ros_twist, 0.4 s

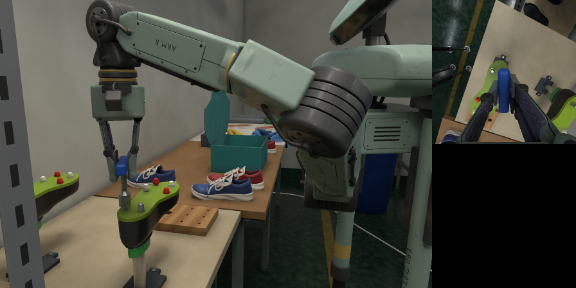R 662 87 254, 0 0 -100, 100 4 0, 16. Camera 568 680 420, -12 -97 -21, -99 12 0

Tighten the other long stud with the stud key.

twist: {linear: {x: -0.001, y: 0.000, z: -0.013}, angular: {x: 0.00, y: 0.00, z: 0.11}}
gripper: {position: 0.000}
